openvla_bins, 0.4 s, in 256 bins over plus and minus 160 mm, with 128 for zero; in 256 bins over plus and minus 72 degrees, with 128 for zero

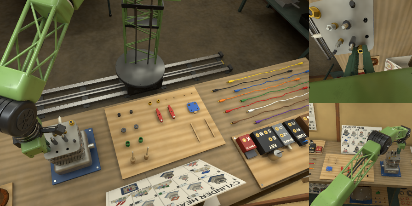R -361 153 659, -9 53 85, 43 79 -45, 13. Base. Camera 864, 9 -53 -85

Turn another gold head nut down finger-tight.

128 128 128 127 133 136 1 128 128 128
